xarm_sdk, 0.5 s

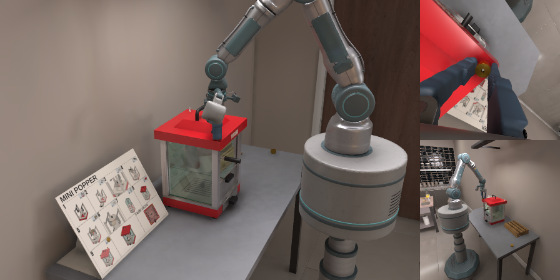R 415 246 364, -1 -1 -100, -68 73 0, 27. Base. Camera -487 1380 959, 59 -71 -39, -77 -64 0
arm.set_servo_cartesian([414.8, 246.1, 363.8, 179.8, -0.6, -137.0])
arm.set_gripper_position(253)
base.move(0.0, 0.0, 0.0)

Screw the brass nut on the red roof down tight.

arm.set_servo_cartesian([430.2, 249.1, 364.3, 180.1, 0.1, -206.1])
arm.set_gripper_position(0)
base.move(0.0, 0.1, 0.0)
